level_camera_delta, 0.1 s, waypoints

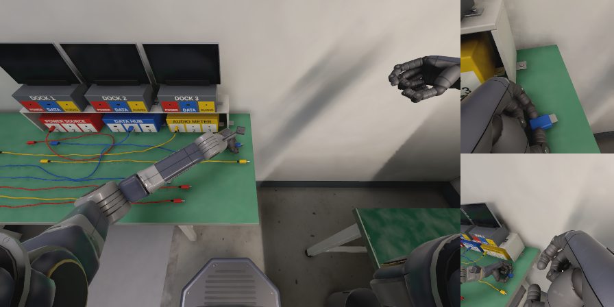R 383 268 373, -81 56 -16, -20 0 98, 11, tips 17 29 107, 18 66 108, 6 43 74, -10 40 66, -22 39 60. L 25 613 481, 49 87 10, 19 0 -98, 5, tips 18 -32 106, 18 -60 108, 7 -44 68, -10 -40 60, -21 -40 54. Base. Head 0 54. Camera 1410, 0 81 59, 100 0 0

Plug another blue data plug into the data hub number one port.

R499500500500499500501t500500500i500499500m500500500r500500500l500500500 L500500500500499500495t500497499i501505498m500500496r500499498l500499498 B500500500 E499499
